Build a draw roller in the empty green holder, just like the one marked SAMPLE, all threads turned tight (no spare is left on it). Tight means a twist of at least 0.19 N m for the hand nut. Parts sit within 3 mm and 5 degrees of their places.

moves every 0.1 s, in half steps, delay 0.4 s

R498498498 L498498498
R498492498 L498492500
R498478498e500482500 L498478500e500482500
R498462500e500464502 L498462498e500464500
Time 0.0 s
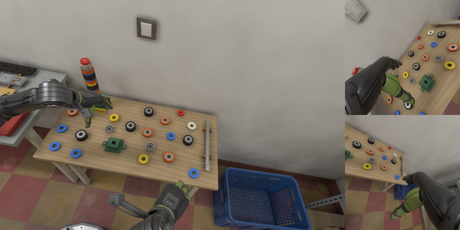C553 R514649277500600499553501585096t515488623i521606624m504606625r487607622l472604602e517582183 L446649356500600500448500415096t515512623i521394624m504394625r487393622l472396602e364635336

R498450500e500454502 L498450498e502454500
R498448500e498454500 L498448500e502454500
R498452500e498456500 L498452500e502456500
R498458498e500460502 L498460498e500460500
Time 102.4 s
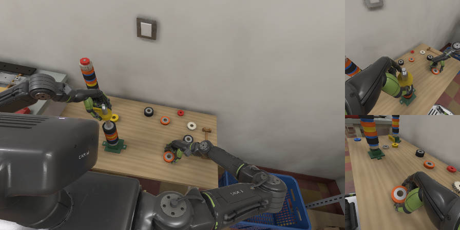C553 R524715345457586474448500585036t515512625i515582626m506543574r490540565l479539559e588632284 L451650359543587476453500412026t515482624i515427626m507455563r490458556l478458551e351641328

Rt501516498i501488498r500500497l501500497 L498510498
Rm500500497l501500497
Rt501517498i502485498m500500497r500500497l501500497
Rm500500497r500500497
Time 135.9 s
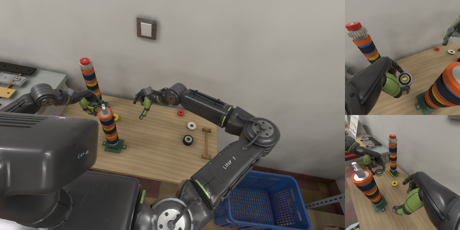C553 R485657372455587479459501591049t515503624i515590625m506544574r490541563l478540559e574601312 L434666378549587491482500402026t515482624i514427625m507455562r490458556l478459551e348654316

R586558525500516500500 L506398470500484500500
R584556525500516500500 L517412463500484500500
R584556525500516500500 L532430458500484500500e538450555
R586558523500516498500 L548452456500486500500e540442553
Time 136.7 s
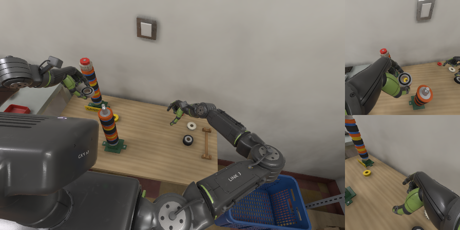C553 R523682384451586489480501598049t515503624i515590625m506544574r490540566l478540559e583617300 L437626367550586505508501400026t514482624i514427625m507455562r489457556l478459551e354636333

R576556524500512498500 L521506484e513484511
R566550522500510498500 L507502493e506490502
R553540518 L500500496
R537526513502504500500
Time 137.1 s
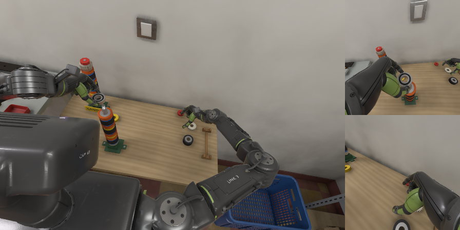C553 R542696390450586495491501600049t515503624i515590625m506544574r490540566l478540559e584625299 L449626358549587507514500401026t514482624i514427625m507455562r489457556l478459551e362623342

R522518506500504500500
hold
hold
hold
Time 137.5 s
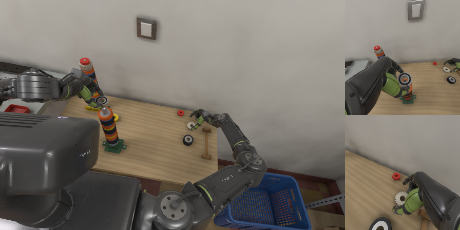C553 R556706394450586498496501600049t515503624i515590625m506544574r490540566l478540559e580634302 L451627357549587507514500401026t514482624i514427625m507455562r489457556l478459551e364620343

hold
hold
hold
R498496500 L496498498
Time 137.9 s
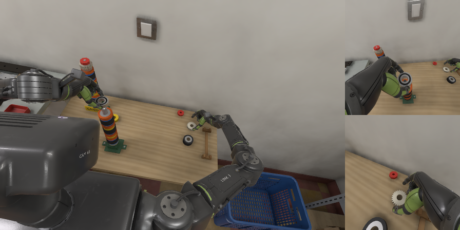C553 R557708395450586498498501600049t515503624i515590625m506544574r490540566l478540559e579636303 L451627357549587507514500401026t514482624i514427625m507455562r489457556l478459551e364620343

L494498498
R496496500
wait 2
R498506498t500505500i500496500 L500506502
R498514498 L500514504
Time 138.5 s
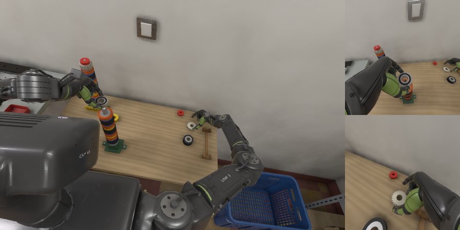C553 R557708395450586498498501600049t515503624i515590625m506544574r490540566l478540559e579636303 L451627357549587507514500401026t514482624i514427625m507455562r489457556l478459551e364621343

R498526498t500505500i500496500 L500520502500504500500
R498530498t500504500i500496500 L498522500502510500500
R498526498t500504500i500496500 L498526500502512498500
R500514498t500504500i500495500 L498530498500514498500
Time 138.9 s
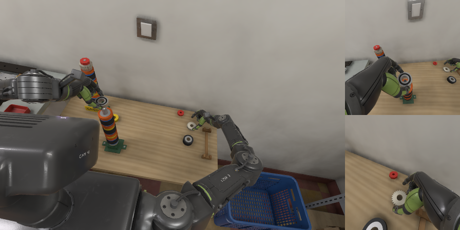C553 R557709395450587498498501600046t515505624i515588625m506544574r490540566l478540559e579636303 L451628357549587507514500401026t514482624i514427625m507455562r489457556l478459551e364621343

R498506500t500504500i500495500 L496536500500516500500
Rt500504500i500495500 L498538500500516500500
Ri500495500 L498532500500512500500
Rt500502500i500497500 L498522498500508500500
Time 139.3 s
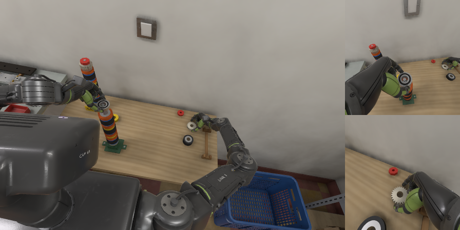C553 R557715395450586498498501600038t515510624i515583625m506544574r490540566l478540559e576641304 L451634358550587504507500400026t514482624i514427625m507455562r489457556l478459551e361626341

Rt500507499i501492499m500500498r500500498l501500499 L498510498
Rt501513498i502487498m500500497r500500497l501500497
Rt501514499i502486498m500500497
Rt501516499i501485498m500500497r500500497l501500497
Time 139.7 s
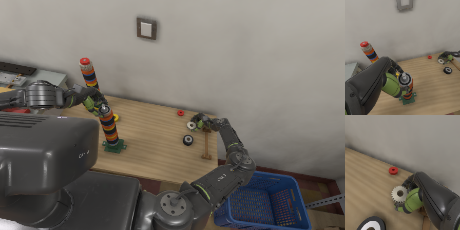C553 R557716395450586498498501600034t515512624i515579626m506544574r490540566l478540559e576642304 L451642358549587498497500400026t514482624i514427625m507455562r489457556l478459551e356631336

Rt501515498m500500497r500500497
Rt501515498m500500497l500500498
Rm500500497r500500497l500500498
hold
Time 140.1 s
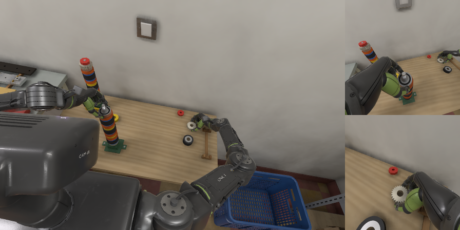C553 R557716395450587498498501600032t515514624i515578625m506544571r490540563l479540557e576642304 L451643358550587498496500400026t514482624i514427625m507455562r489457556l478459551e355632335

Ri502484498m500500497r500501497l500501498
hold
Rm500500497l500501498
Lt502485497
R498494498m500501498r499501499l500501499 Lt502488498i502511498
R498486498 Lt501496500i501504500
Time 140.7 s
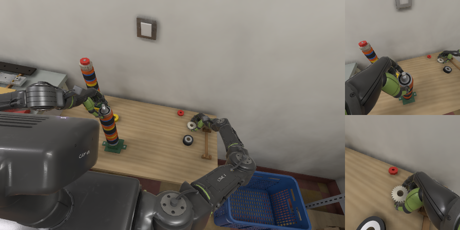C553 R557716395450587498498501600032t515514624i515578626m506544565r490540558l479540553e576642304 L451643358550587498496500400026t514482624i514427625m507455562r489457556l478459551e356632335

R494472498500498500500 L498498500t500501500i500499500
R483450493500496500500r500502499e519464492 Lt499503500i499497500
R471430490500494500500e525450488 L496498500t499505500i499495500
R457420482500490500500e525448484 L486496499t500515500i500484500m500501505r500502504l500500503
R444418479500488500500e519450486 L470492500t501512500i501486500m500502507r500501504l500501503
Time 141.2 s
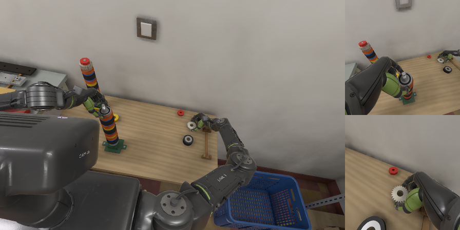C553 R557715395450587498498501600032t515514624i515578626m506545563r490541557l478541551e576641304 L451643358550587498496500400027t515483624i515427626m507455562r489457556l478459551e356632335

R434418476500486500500e515452487 L446484504500504500500t501507500i501491500m500501508r500502507l501502506
R430420474500486500500 L425476512500508500500m500500506l500501503
R426426472500486500500 L410470521500516500500t500499500m499500505r500500504
R426426472500486500500 L407456530500524500500r500500502l500500502
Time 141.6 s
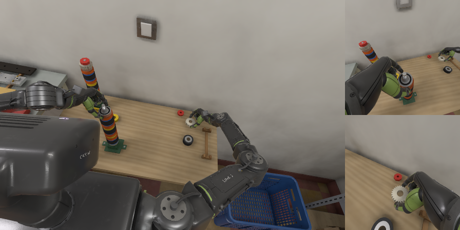C553 R552702393450587496493501600032t515514624i515578626m506545562r490543556l478542551e581632301 L450643358550587498496500400037t514489625i514419626m507455563r489458556l478459551e355632335

R424430472500486500500 L409448539500530500500r500500502
R426432472500486500500e500466506 L414448541500532498500
R426434472500484502500e495466510 L422462540502530498500r500500502l501500501e490492481
R424432472500484502500 L429480534502528500500l501500501e493498487
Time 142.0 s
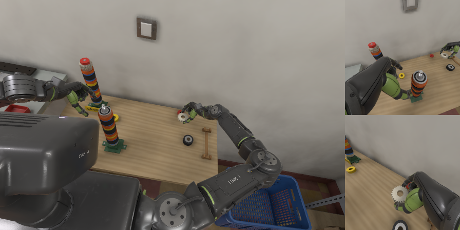C553 R537685388451587492484500599032t515514624i515578626m506545562r490543556l478542551e584622298 L436638361549587495489500401048t515497625i515410626m506456573r490459563l478460556e341628321

R422434471500486500500 L438504527500522500500
R422430471500486500500 L450520520500516500500l500500501
R424436470498486500500 L469528509
R424432470500486502500 L484520505502504502500
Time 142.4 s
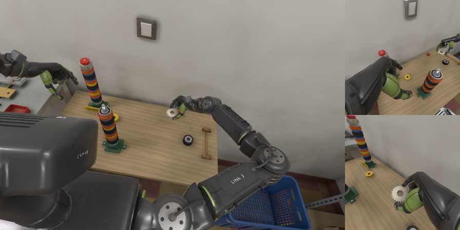C553 R521671382452587487473500596032t515514624i515578626m506545562r490543556l478542551e584614298 L417628370547587484467500405047t515496625i515410626m506457574r490459565l478460558e334623311

R424434470500486502500 L494510500
R422436469500484500500
R420438469500484500500 L500498498500500500500
R418440469500486500500e465462533
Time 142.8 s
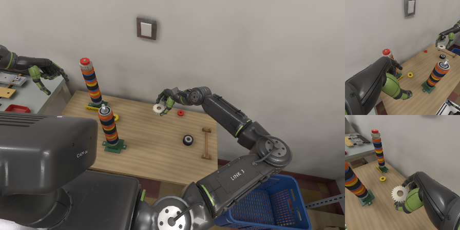C553 R504656376454587481463500593032t515514624i515578626m506545562r490543556l478542551e582607302 L406631374545586478456500410047t515496625i515410626m506457574r490459566l478461559e333624308

R418442469500486500500e461460533
R416448467500486502500e457464535
R415454465500486502500e453466536
R417462465500486500500e449468536
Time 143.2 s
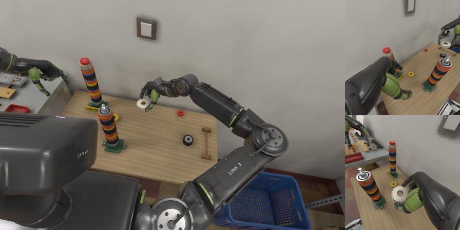C553 R487643370456587476453500588032t515514624i515578626m506545562r490543556l478542551e577601308 L405633375544587478455500411047t515496625i515410626m506457574r490459566l478461559e333624308

R426476470500488500500e453476532
R440488475502490502500e460484525
R459496483502494502500
R477500488
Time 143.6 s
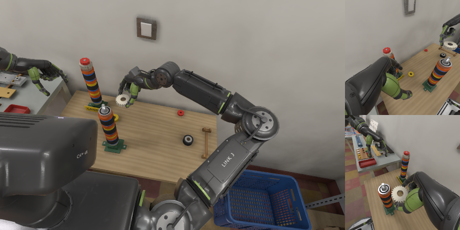C553 R468632364459587472444500583032t515514624i515578626m506545562r490543556l478542551e567592316 L405633375544587478455500411047t515496625i515410626m506457574r490459566l478461559e333624308

R491498493
hold
hold
hold
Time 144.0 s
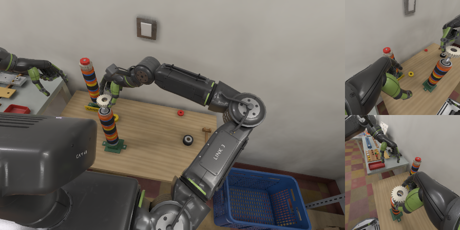C553 R455629358461587469438500579032t515514624i515578626m506545562r490543556l478542551e559588321 L405633375544587478455500411047t515496625i515410626m506457574r490459566l478461559e333625308

hold
R504498496500498500500 L504498496
hold
R504498498500500500500
L504496498
hold
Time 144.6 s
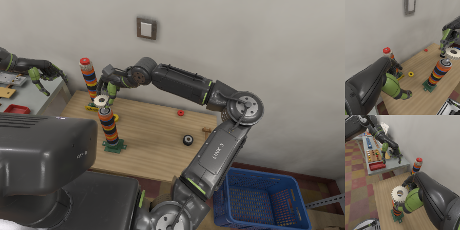C553 R453629358461587469438500579032t515514624i515578626m506545562r490543556l478542551e558587322 L405633375544587478455500411047t515496625i515410626m506457574r490459566l478461559e333625308

hold
R500506498
R500516498
R500526498500502500500
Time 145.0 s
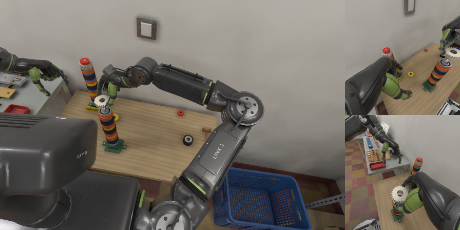C553 R454629358461587469438500578032t515514624i515578626m506545562r490543556l478542551e558588322 L406633375544587478455500411047t515496625i515410626m506457574r490459566l478461559e333625308

R502532496500504500500
R502534496500506500500
R502532498
R502526496500504500500
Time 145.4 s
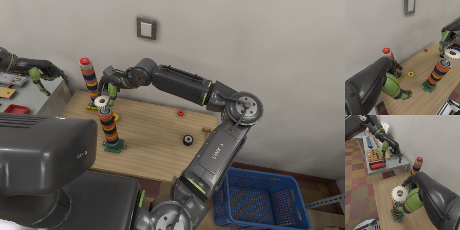C553 R453631358461587469438500578032t515514624i515578626m506545562r490543556l478542551e558588322 L406633375544587478455500411047t515496625i515410626m506457574r490459566l478461559e333625308

R502518496
R502508498
hold
hold
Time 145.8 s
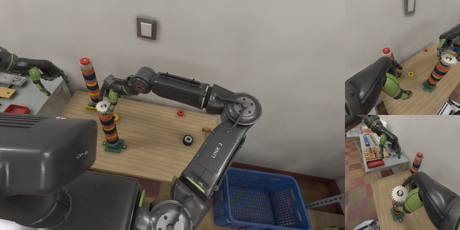C553 R453638358460587470440500580032t515514624i515578626m506545562r490543556l478542551e558590323 L406633375544587478455500411047t515496625i515410626m506457574r490459566l478461559e333625308

hold
Rt501508499i500492499
Rt500501500i500499500
Rt500498500i500502500
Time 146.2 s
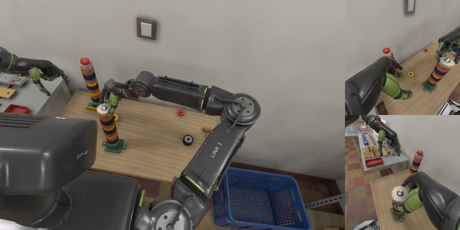C553 R453641358460587470441500581032t515514624i515578626m506545562r490543556l478542551e558591323 L406633375544587478455500411047t515496625i515410626m506457574r490459566l478461559e333625308

R504498498t500496500i501504500
R512498505500502500500t500496500i500504500
R525498514500504500500i500503500e513500491
R548506528500512500500t500499500m500499504r500499504l500498502
R565514539502522500500m500498507l501498503
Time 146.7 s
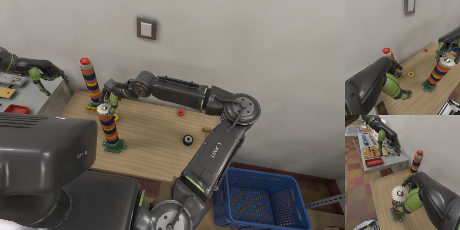C553 R453641358460587471441500581035t515512624i515580626m506545562r490543556l478542551e558591323 L406633375544587478455500411047t515496625i515410626m506457574r490459566l478461559e333625308

R575526542502530498500m500498508r500498507l501498505 L502498496
R573532540502536498500t500501500m500500506r500500504l500500504
R567536538500538498500m500501505r500501503l500500502
R561538535500538498500r500500502l500500502
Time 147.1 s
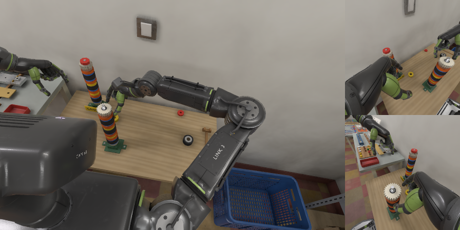C553 R461642363458587473447500585040t515509624i515583626m506544565r490542558l478540552e561591321 L406633375544587478455500411047t515496625i515410626m506457574r490459566l478461559e333625308

R557540533502538496500e511500489
R556540531502538496500l500500502e511506493
R554540531500540498500r500499501
R554540531500540498500
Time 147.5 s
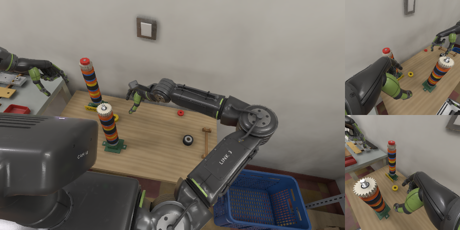C553 R476650372454588485471500596039t515510624i515584626m506544573r490542563l478540557e568592315 L406633374544587478455500411047t515496625i515410626m506457574r490459566l478461559e333625308

R552540528500540498500r500499501l501500501 L502498498
R552540528500540498500
R550540528500538496500r500500501
R550540528500538496500
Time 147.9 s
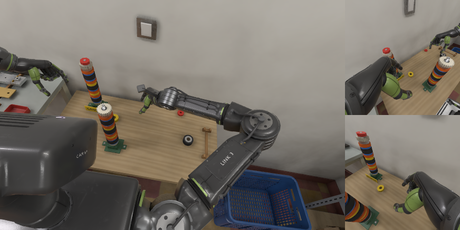C553 R487659380454589499499500600039t515510624i515584626m506544574r490541565l478539559e571594313 L406633375544587478455500411047t515496625i515410626m506457574r490459566l478461559e333624308

R548540528500538498500e495522512
R548542528500538498500e487518517
R548542530498538498500e486524519
R550542530498540498500e486528519
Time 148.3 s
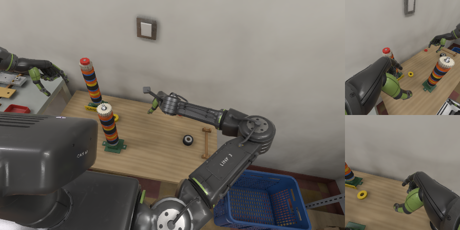C553 R498668387457590512528500596039t515510624i515584626m506544574r490540566l479539560e572602314 L406633375544587478455500411047t515496625i515410626m506457574r490459566l478461559e333624308

R550540530500540498500e480524522
R550542528498538498500
R550540530498538498500
R552544532498538498500
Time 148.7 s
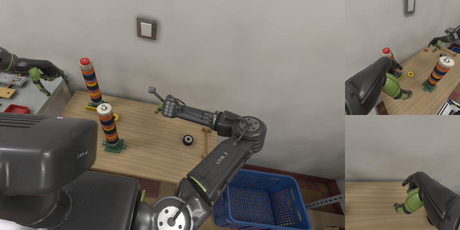C553 R509678394464590523554500584039t515510624i515584626m506544574r490540566l479539560e571607317 L406633375544587478455500411047t515496625i515410626m506457574r490459566l478461559e333625308

R552546532498538498500
R551546534498538498500
R553546537498538498500
R555548537498538498500e457536529
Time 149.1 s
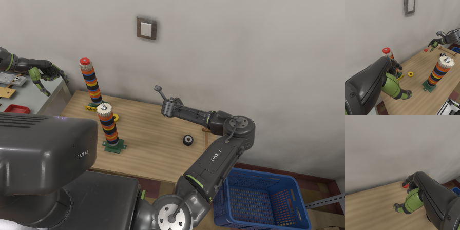C553 R520687401473591531576500565039t515510624i515584626m506544574r490540566l479539560e567612321 L406633375544587478455500411047t515496625i515410626m506457574r490459566l478461559e333625308

R551546534500534498500e458532525 Le500496500
R546540530500526498500
R532528521500518500500
R521518510500510500500
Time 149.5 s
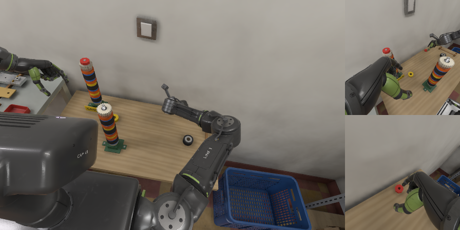C553 R532698409484592536591500541039t515510624i515584626m506544574r490540566l479539560e560620326 L406633375544587478455500411047t515496625i515410626m506457574r490459566l478461559e333625308

R510506505500504500500
hold
hold
hold
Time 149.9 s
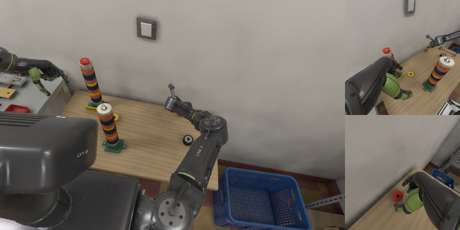C553 R541706415491592537597500524039t515510624i515584626m506544574r490540566l479539560e553627331 L406633375544587478455500411047t515496625i515410626m506457574r490459566l478461559e333624308

R502504498t500504500i500496500
R502514498
R502526498t500504500i500496500
R500532498t500504500i500495500
R500526496t500504500i500495500
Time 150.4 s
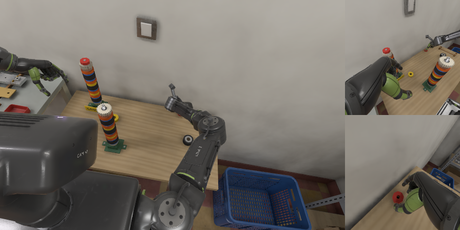C553 R541707416491592537597500523039t515510624i515584626m506544574r490540566l479539560e552628331 L406633375544587478455500411047t515496625i515410626m506457574r490459566l478461559e333624308

R500516496t500504500i500494500
R502506498t500504500i500494500
Rt500504500i500494500
Rt500504500i500494500
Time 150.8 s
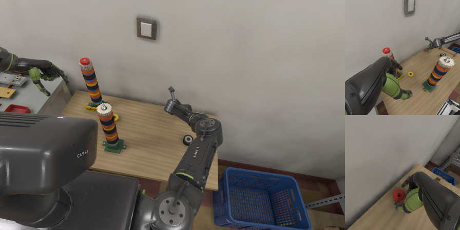C553 R541713416491592537597500523030t515515624i515577626m506544574r490540566l479539560e550631331 L406633375544587478455500411047t515496625i515410626m506457574r490459566l478461559e333624308

R500498498t500504500
Rt500504499i500494498r500500499
Rt500510498i501489497m500500497r500500497l500500498
Rt501515497i502485496
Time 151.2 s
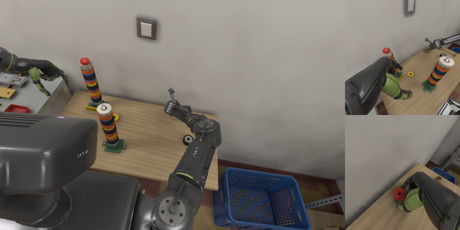C553 R541715416491592537597500523023t515519625i515571626m506544574r490540566l479539560e549633331 L406633375544587478455500411047t515496625i515410626m506457574r490459566l478461559e333624308

Rm500500497r500500497l501500497
Rt501516497i502486497m500500497r500500497
Rm500500497r500500497l501500498
Rt501515497m500500497r500500497l500500498
hold
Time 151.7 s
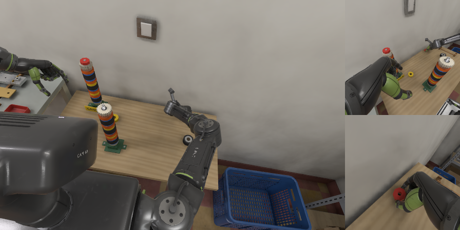C553 R541715416491592537597500523021t515520624i515569625m507544571r490540564l479539558e549633331 L406633375544587478455500411047t515496625i515410626m506457574r490459566l478461559e333624308

Ri502485496m500500497r500501497l500500498
R502496498
R502486498m500500497r500501498l500501498
R500472496
R500452494m500501498r499501498l500501498e516466497
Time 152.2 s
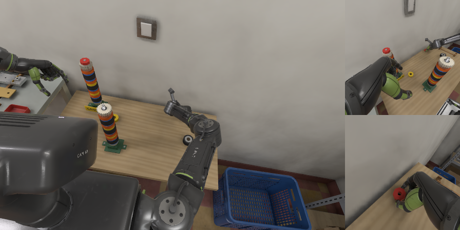C553 R541715416491592537597500523021t515521624i515569626m507544567r490540560l479540555e549633331 L406633375544587478455500411047t515496625i515410626m506457574r490459566l478461559e333624308

R501438488e522456496
R500440478500502500500e527460490
R499456468r500502499l500501499e525470490
R495478457
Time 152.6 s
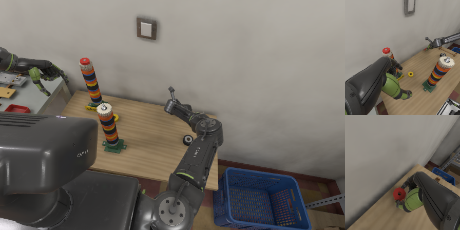C553 R541711415491592537597500523021t515521624i515569625m507544564r490541557l479540552e551631331 L406633375544587478455500411047t515496625i515410626m506457574r490459566l478461559e333624308

R494498449
R496522453
R497540464
R498554478
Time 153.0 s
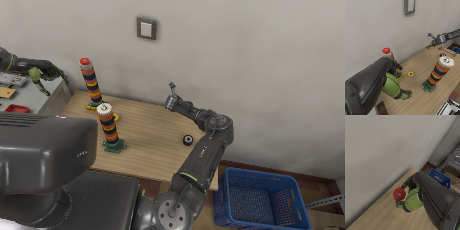C553 R541700411492592538597499522021t515521624i515569625m507545563r490543556l478541551e556623329 L406633375544587478455500411047t515496625i515410626m506457574r490459566l478461559e333624308

R499556488e485530507
R500542494
R500526498
R502510498
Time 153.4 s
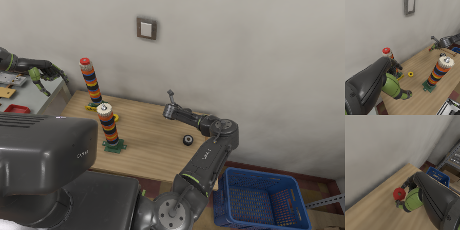C553 R539706402492592538597499522021t515521624i515569625m507545563r490543555l478542551e561624326 L406633375544587478455500411047t515496625i515410626m506457574r490459566l478461559e333624308

hold
hold
Rt501508499i501493499
Rt501500500i500499500
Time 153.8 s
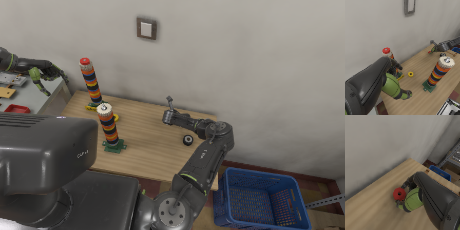C553 R539715401492592537597500522021t515521624i515569625m507545563r490543555l478542551e558629327 L406633375544587478455500411047t515496625i515410626m506457574r490459566l478461559e333624308

Rt500498500i500502500
R502496498t500496500i500504500
R502488498t499490500i500512500m500499503r500499502l500499501
R500480498t500489500i500513500m500499507r500496504l501498505
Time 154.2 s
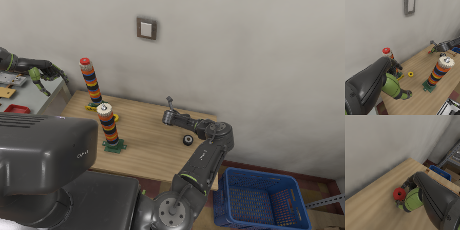C553 R539715401492592537597500522022t515520624i515570626m507545563r490543555l478542551e558629327 L406633375544587478455500411047t515496625i515410626m506457574r490459566l478461559e333624308

R500468498t500494500i500509500m500498507r500499505l500499504
R502460498m500500506r500499503l501498504
R502466498m500500504r500501505l501499504
R500478498m500500503l501499504
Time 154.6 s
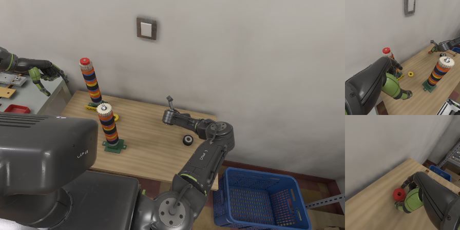C553 R539713401492592537597500523033t515513625i515578626m507544565r490543556l478541551e559629326 L406633375544587478455500411047t515496625i515410626m506457574r490459566l478461559e333624308

hold
Rm500500501r500500502
R502498498l500500501
Rr500499501
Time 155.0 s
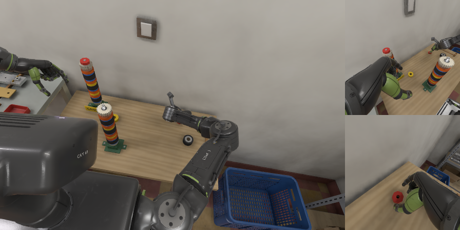C553 R539707401492592537597500522039t515509624i515584626m507544572r490541562l479539557e561625326 L406633375544587478455500411047t515496625i515410626m506457574r490459566l478461559e333624308

hold
Rt500498500i501503500m499500504
Rt500491501i503511501m499502522
Rt500484500i505514500m498523542
Rt500482498i506517498m500555544r500500501
Rt500487498i506512498m501553528
